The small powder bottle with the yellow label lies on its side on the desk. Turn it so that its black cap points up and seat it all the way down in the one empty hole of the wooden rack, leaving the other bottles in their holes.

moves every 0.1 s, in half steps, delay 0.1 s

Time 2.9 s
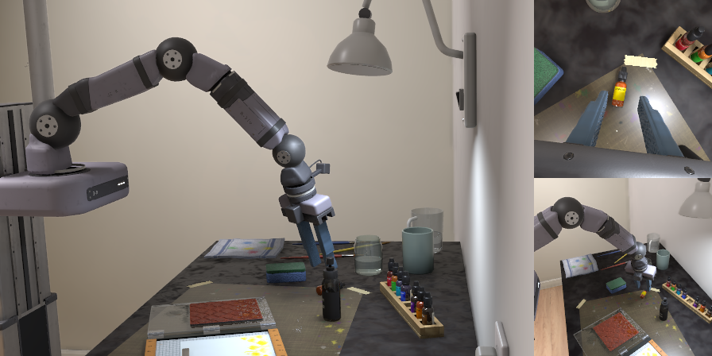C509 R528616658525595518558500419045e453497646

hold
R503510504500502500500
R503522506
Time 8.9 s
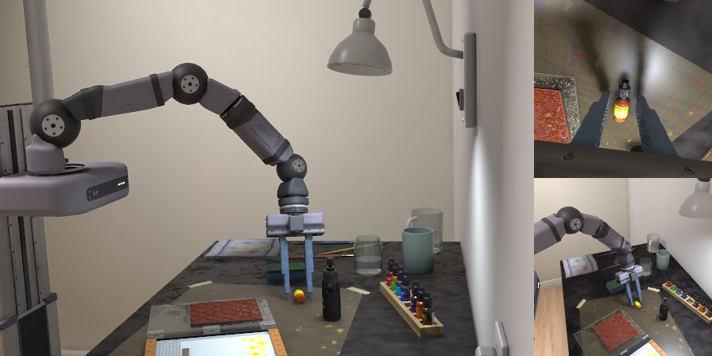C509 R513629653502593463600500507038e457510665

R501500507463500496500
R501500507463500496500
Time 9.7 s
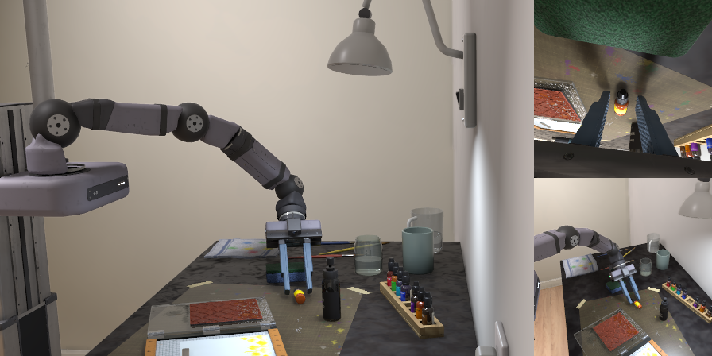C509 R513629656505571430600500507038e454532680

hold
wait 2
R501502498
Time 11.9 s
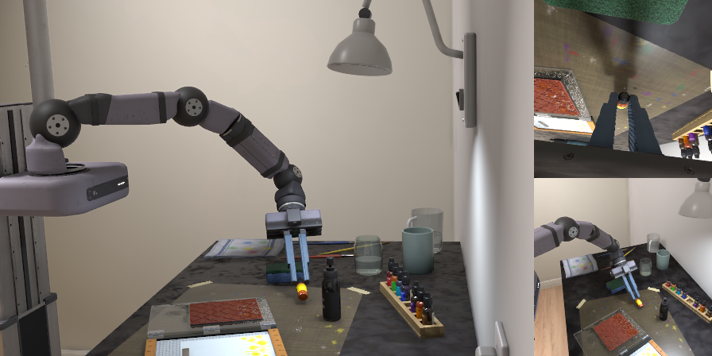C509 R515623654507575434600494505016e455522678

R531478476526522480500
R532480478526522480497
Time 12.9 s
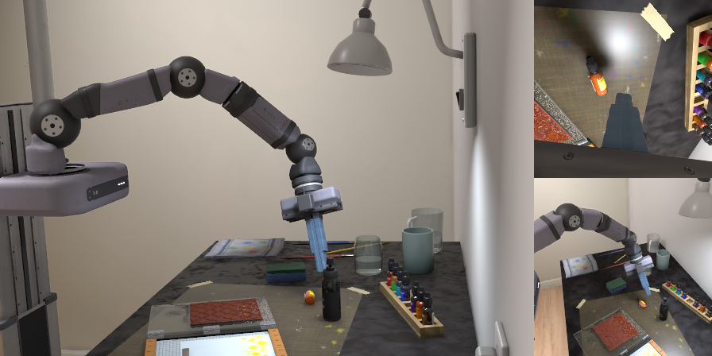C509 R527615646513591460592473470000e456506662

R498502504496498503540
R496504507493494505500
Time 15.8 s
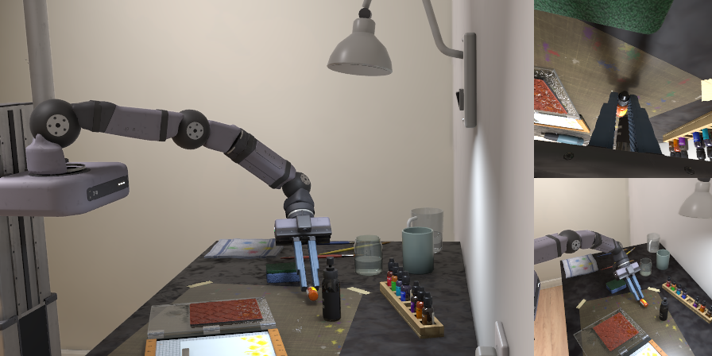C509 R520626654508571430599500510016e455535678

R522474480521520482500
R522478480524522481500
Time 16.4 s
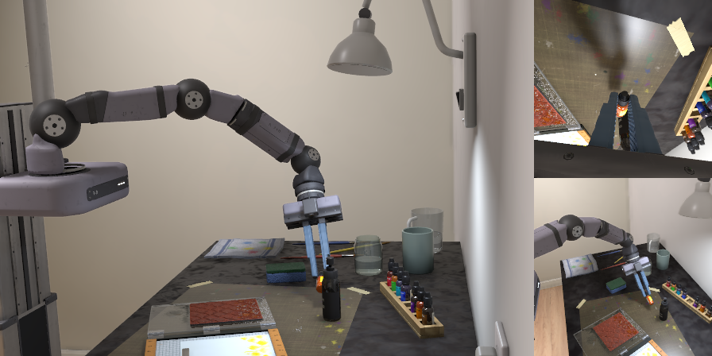C509 R527618648509585448597481487016e458518668

R527484478525522479500
R527486478525522479500
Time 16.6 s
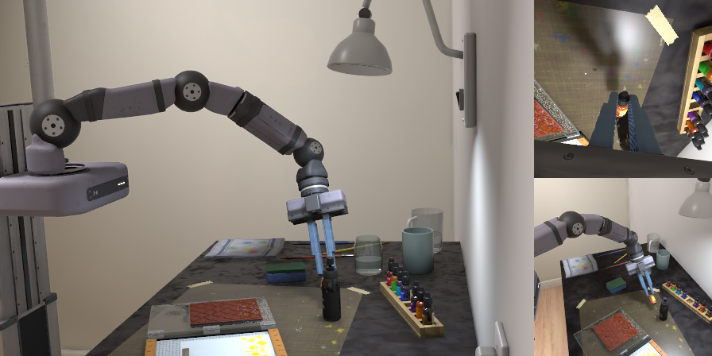C509 R530616645511589456594476476016e458513663

R526486480526522480500
R527484478526522480500
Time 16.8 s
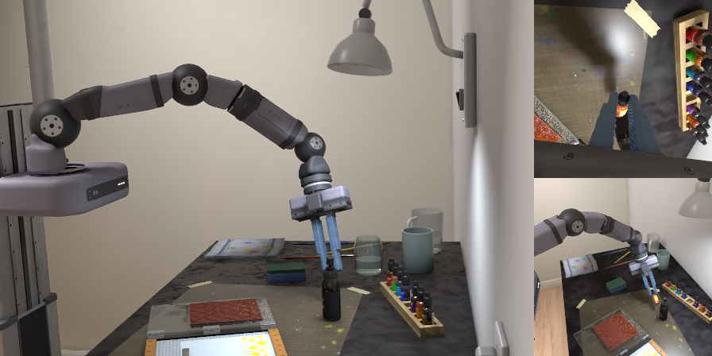C509 R533614643515592463590472466016e458510659

R528486477525520479500
R528488477525522479500
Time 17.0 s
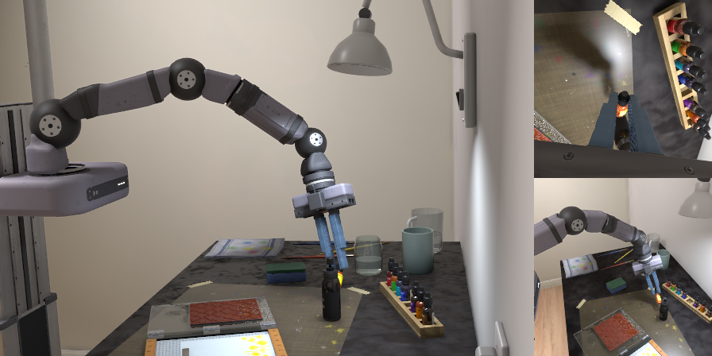C509 R536613641519594471584470456016e457507655

R530488477526522480500
R529490479526522480500
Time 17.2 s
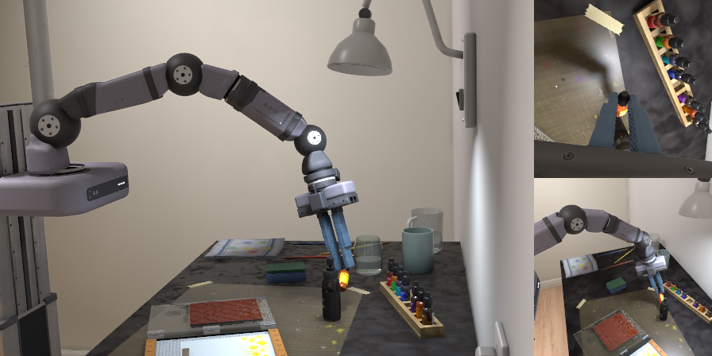C509 R539611638524595478578468446016e457504651

R530490477526522480500
R528492477526522480500
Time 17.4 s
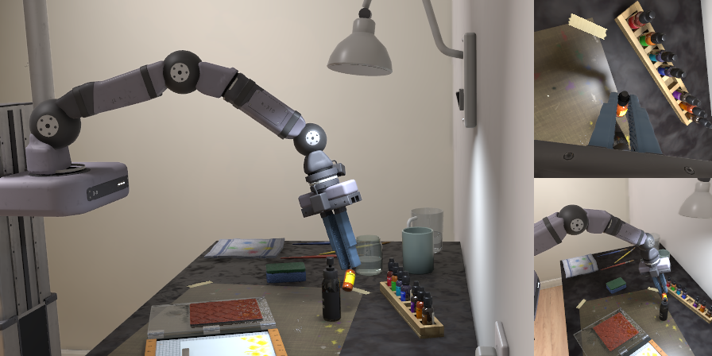C509 R543610636529595486571469437016e456503647

R528492477526522480500
R530492477525520479500
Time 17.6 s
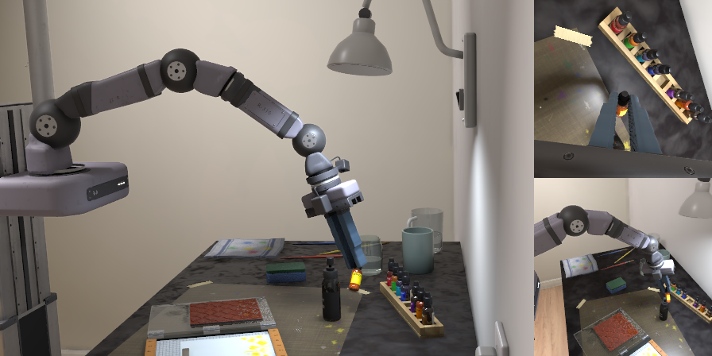C509 R546609633535593493563471428016e456502643

R530492477525520479500
R528494477526522480500
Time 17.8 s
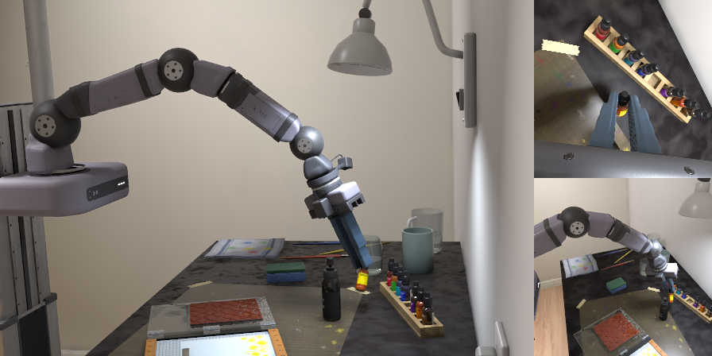C509 R549608631542591498555474421016e455502640

R529494475526522480500
R531494476526522480500
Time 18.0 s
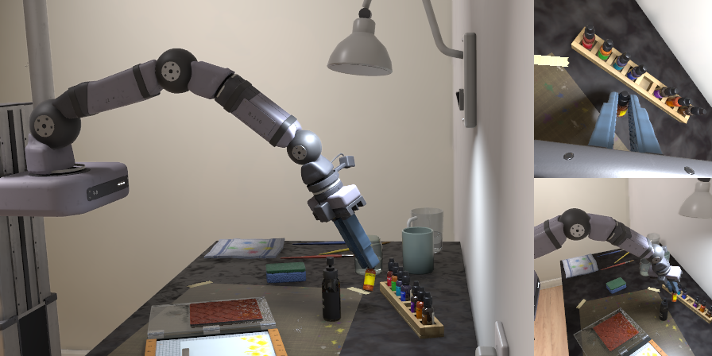C509 R552607628548588503546478414016e455503636

R531492476525522479500
R532492474525522479500
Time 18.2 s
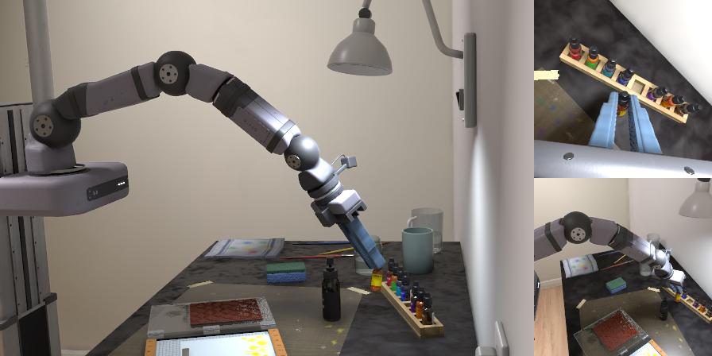C509 R555607625554584508537484409016e454504633

R528494477524520481500
R527494478521518482500
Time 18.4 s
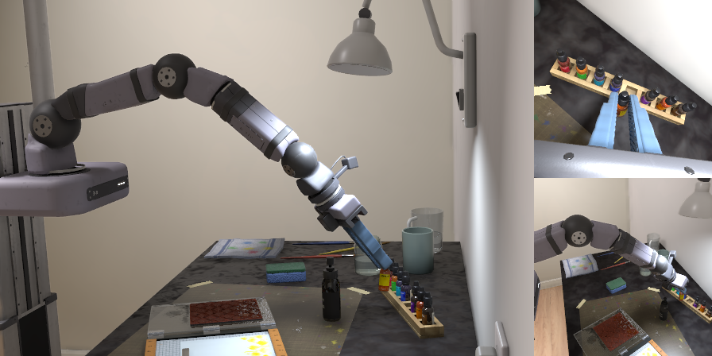C509 R558606622561579510529490405016e454506631

R520494483516512488500
R513496489511508492500
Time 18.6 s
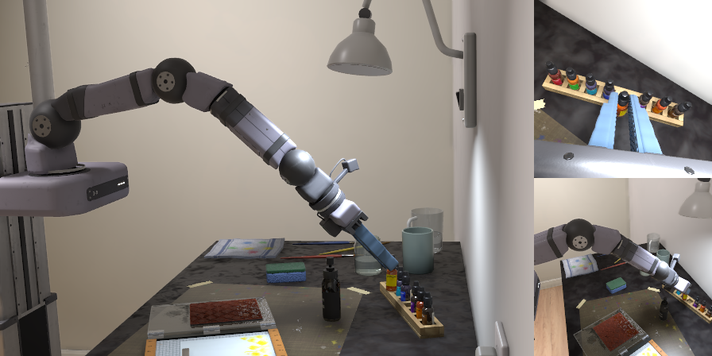C509 R561606620566574512522496402016e454508628

R507496495
R503500499501502498500
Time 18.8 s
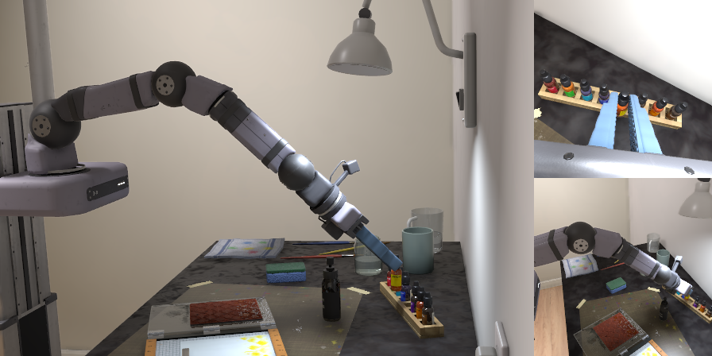C509 R562605618569572513519500402016e454509627

hold
hold
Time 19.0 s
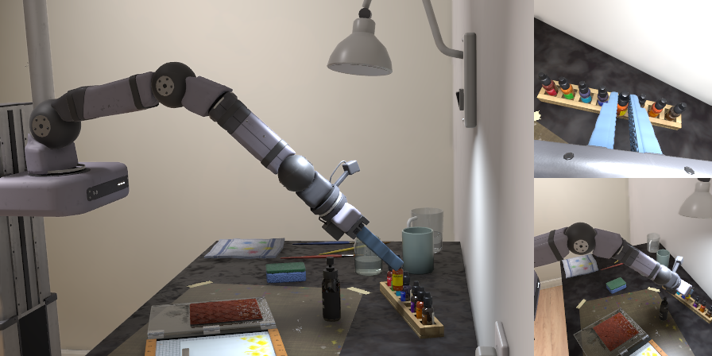C509 R563605618569571513518500402016e454509627

hold
R512506502
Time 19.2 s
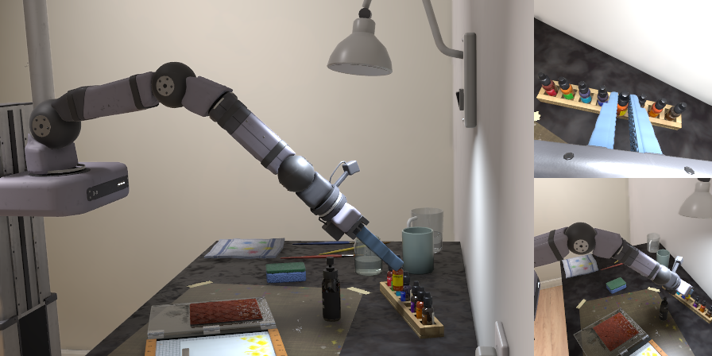C509 R563605618569571513518500402016e454509627

R527512505
R530520507
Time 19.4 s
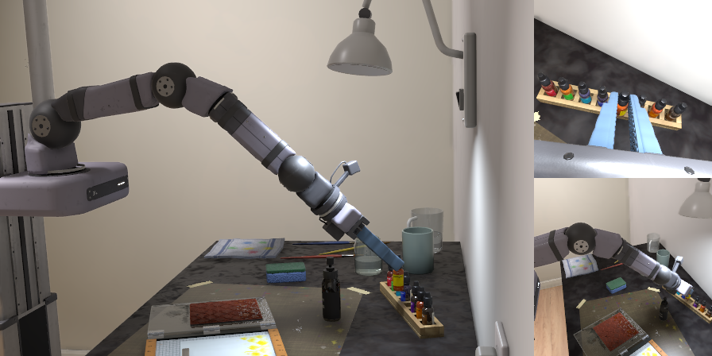C509 R564606618569571513518500402016e455511627

R528524506
R517526502
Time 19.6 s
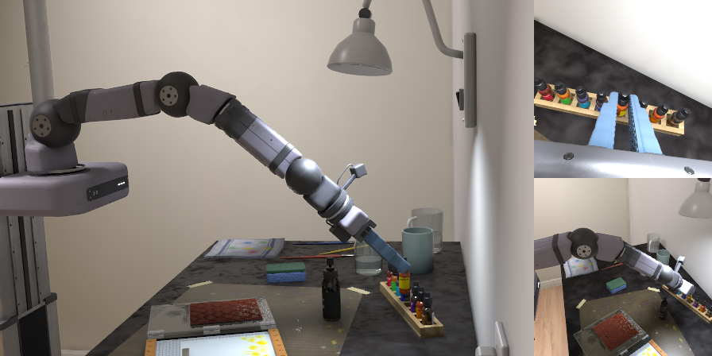C509 R567608619569571513518500402016e456516628

R507526499
R503524499
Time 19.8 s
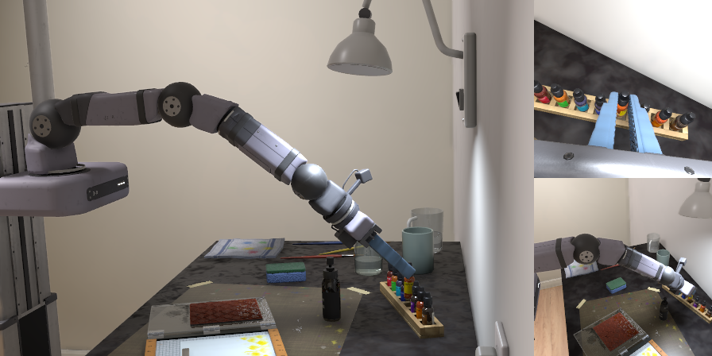C509 R569611620569571513518500402016e457520628

R501524498
R501524498
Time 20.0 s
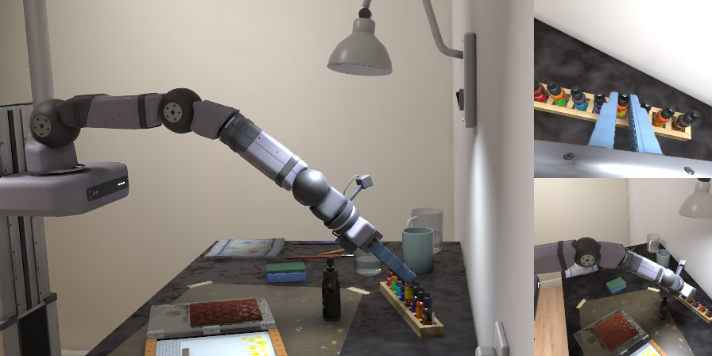C509 R569613619569571513518500402016e457523628

R500524500
hold
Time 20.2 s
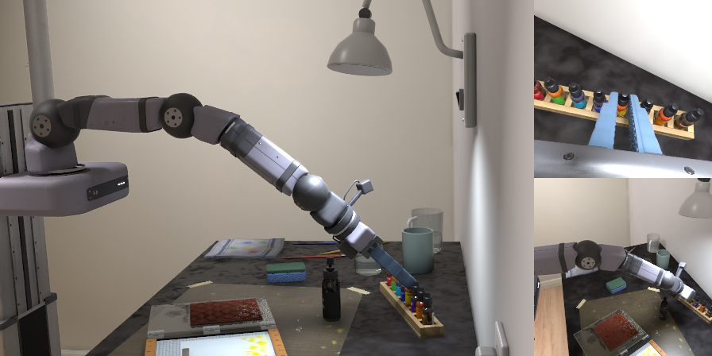C509 R569616619569571513518500402016e457526628

R500506500
hold
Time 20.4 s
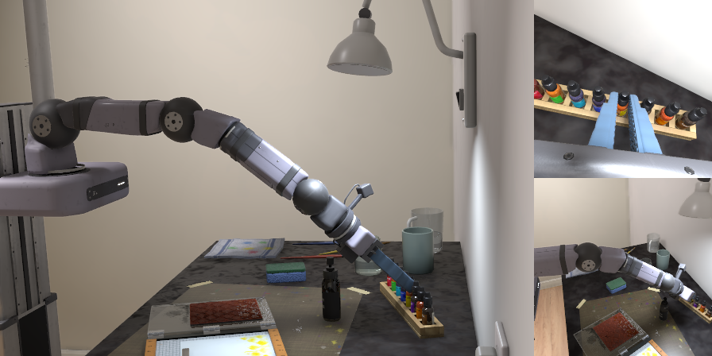C509 R569617619570570513518500402016e457527628

hold
R497506501499500502510
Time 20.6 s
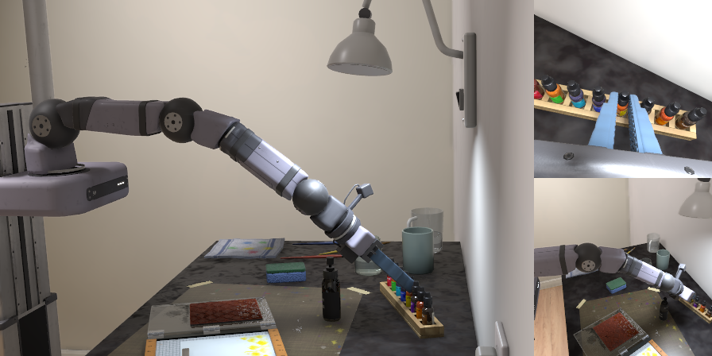C509 R570617619570570513518500402016e457527628

R497506501499500502507
hold
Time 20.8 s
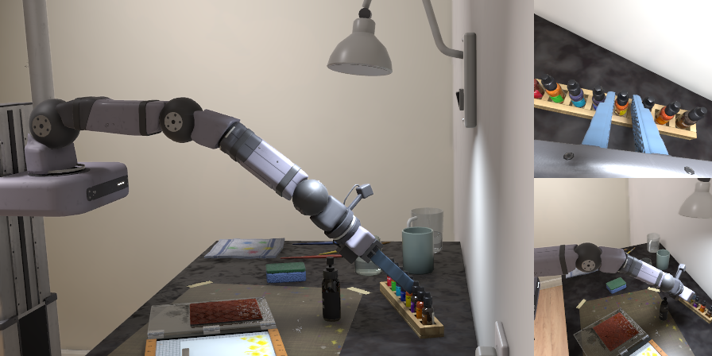C509 R569618619569571513518500402026e457527628

hold
R498496499
